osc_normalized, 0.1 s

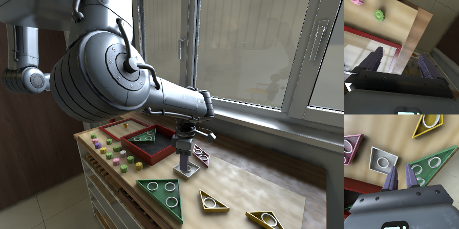R 190 -343 831, 0 0 -100, -92 -38 0, 24. L 270 359 870, 0 0 -100, 0 100 0, 94. Base. Camera -236 -567 1206, 79 51 -35, 55 -84 1

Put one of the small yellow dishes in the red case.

[-0.058, -0.136, 0.000, -0.006, -0.002, 0.056, 0.50, 0.000, 0.000, 0.000, 0.000, 0.000, 0.000, -1.00, 0.000, 0.000, 0.000]
